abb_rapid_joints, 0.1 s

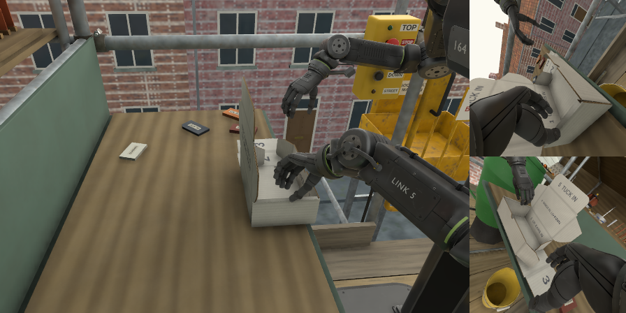R joints -37 28 30 127 65 -62 -37, 318 -337 135, 10 6 -99, 87 49 12, 64, tips 13 1 104, 17 77 105, 3 77 105, -11 78 102, -24 79 90. L joints 37 32 -77 112 19 -48 -8, 424 -24 109, 49 2 -87, -12 99 -4, 26, tips 13 -20 104, 18 -59 105, 3 -59 105, -10 -59 102, -23 -61 91. Torso joints 841. Base. Camera 605 507 559, -10 -83 -56, -99 11 1
T_ROB_R: MoveAbsJ [-37.2,28.2,29.8,127.2,64.7,-62.4,-37.3], vmax, fine, tool0;
T_ROB_R: g_MoveTo 63.6;
T_ROB_R: Set_thumb [12.7,1.0,104.5];
T_ROB_R: Set_index [17.4,77.4,105.2];
T_ROB_R: Set_middle [3.3,77.0,105.4];
T_ROB_R: Set_ring [-10.6,77.9,102.1];
T_ROB_R: Set_little [-23.6,78.7,90.4];
T_ROB_L: MoveAbsJ [37.1,31.6,-76.9,112.3,19.3,-47.6,-8.3], vmax, fine, tool0;
T_ROB_L: g_MoveTo 26.2;
T_ROB_L: Set_thumb [12.6,-19.9,104.5];
T_ROB_L: Set_index [17.5,-58.7,105.1];
T_ROB_L: Set_middle [3.4,-58.6,105.4];
T_ROB_L: Set_ring [-10.3,-58.8,102.1];
T_ROB_L: Set_little [-22.7,-61.0,91.4];
Set_torso [840.7];
Set_base [0.0,0.0,0.0];

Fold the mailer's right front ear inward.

T_ROB_R: MoveAbsJ [-37.3,28.2,29.9,127.2,64.7,-62.4,-37.4], vmax, fine, tool0;
T_ROB_R: g_MoveTo 63.8;
T_ROB_R: Set_thumb [12.6,1.0,104.4];
T_ROB_R: Set_index [17.4,77.6,105.2];
T_ROB_R: Set_middle [3.2,76.8,105.4];
T_ROB_R: Set_ring [-10.7,77.8,102.1];
T_ROB_L: MoveAbsJ [31.4,25.9,-70.2,112.0,12.4,-53.8,4.1], vmax, fine, tool0;
T_ROB_L: g_MoveTo 25.9;
T_ROB_L: Set_thumb [12.7,-19.4,104.4];
T_ROB_L: Set_index [17.7,-59.1,105.4];
T_ROB_L: Set_middle [3.4,-57.9,105.2];
T_ROB_L: Set_ring [-10.3,-58.9,102.1];
T_ROB_L: Set_little [-22.8,-60.3,91.3];
Set_base [0.1,0.1,0.0];
